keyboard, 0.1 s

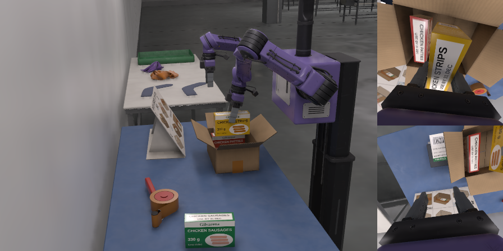R 87 502 1958, 0 100 0, 8 0 -100, 63. L 169 608 1713, -24 97 -3, 10 0 -99, 53. Base. Camera 822, -1 35 94, 100 4 0

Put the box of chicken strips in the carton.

L> f17 x10
